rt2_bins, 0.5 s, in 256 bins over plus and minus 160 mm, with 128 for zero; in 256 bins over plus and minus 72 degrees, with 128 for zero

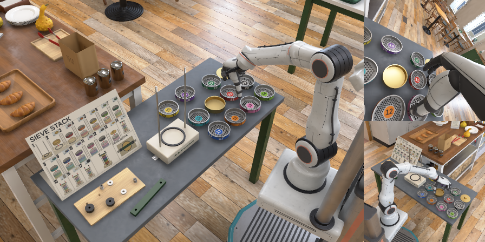R 532 -275 149, -10 -11 -99, 78 -62 -1, 120, tips 21 -4 177, 34 137 178, 9 137 178, -14 57 94, -31 55 85. Base. Camera 7 1006 1303, 38 -59 -72, -84 -54 0

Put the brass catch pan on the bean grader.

0 180 158 77 125 129 119 31 128 128 128 128 128 128 128 128 128 128 128 128 128 128 128 128 128 128
